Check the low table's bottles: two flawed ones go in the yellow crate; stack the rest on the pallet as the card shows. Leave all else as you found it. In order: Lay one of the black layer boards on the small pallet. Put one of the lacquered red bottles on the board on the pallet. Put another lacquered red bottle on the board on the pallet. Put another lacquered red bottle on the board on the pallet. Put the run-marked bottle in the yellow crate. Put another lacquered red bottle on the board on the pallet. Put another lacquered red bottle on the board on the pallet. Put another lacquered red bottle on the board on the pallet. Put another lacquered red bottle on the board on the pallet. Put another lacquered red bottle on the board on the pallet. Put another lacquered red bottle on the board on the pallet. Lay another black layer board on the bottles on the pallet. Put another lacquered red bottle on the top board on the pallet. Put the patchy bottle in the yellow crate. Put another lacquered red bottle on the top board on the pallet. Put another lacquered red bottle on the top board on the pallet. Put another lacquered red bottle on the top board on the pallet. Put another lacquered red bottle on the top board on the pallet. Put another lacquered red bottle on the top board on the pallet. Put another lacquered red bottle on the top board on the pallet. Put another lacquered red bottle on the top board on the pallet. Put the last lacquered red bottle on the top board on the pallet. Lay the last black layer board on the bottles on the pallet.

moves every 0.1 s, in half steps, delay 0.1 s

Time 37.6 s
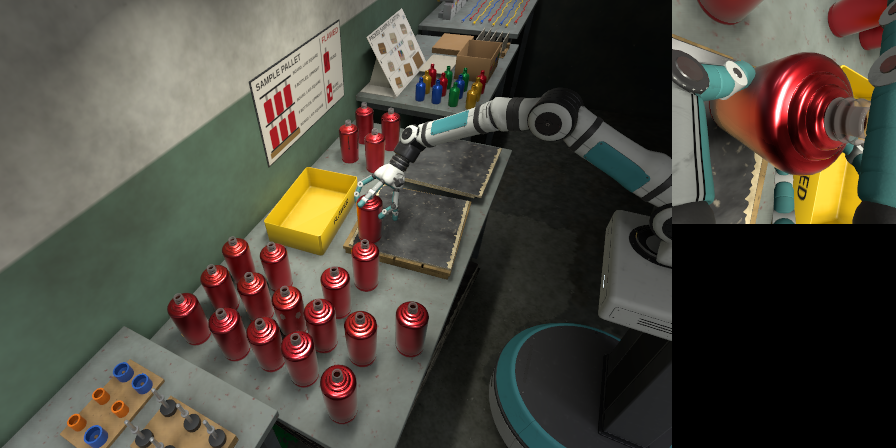C543 R512716498443571458440500580078t500452646i600468640m529542646r475534646l400468640e619626468

R503488499m500501500r499501500
R502470501t500501500
R503450502t500499500m501500500r500501500
R510432506500502500500t500496500i501500499m504503500r498504500l499500499
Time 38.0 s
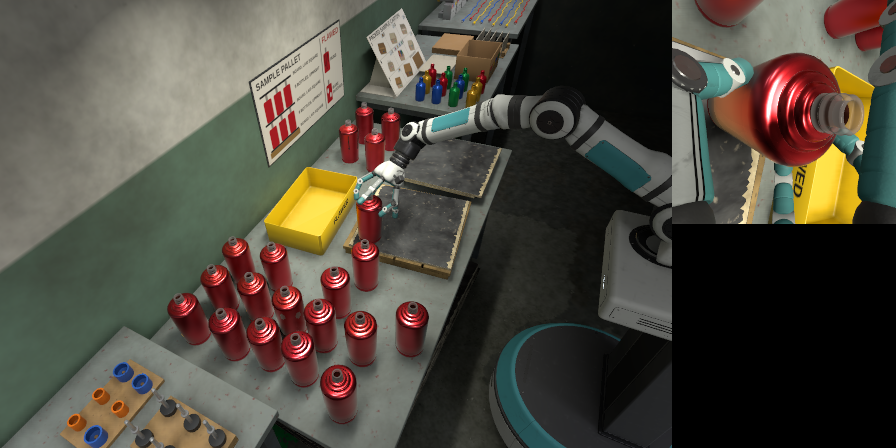C543 R512708498443571458441500580082t500449646i600468640m529543647r474536646l400468640e621623467

R519424512501504498500t500491500i507498495m506506500r493510500l493498495
R531424529502508497500t500488500m507508500r491513500
R543434551500510496500t500488500i508497493m507509500r491513500l492497493
R551454573502514494500t500489500i507497494m507509500r492512500l493497494
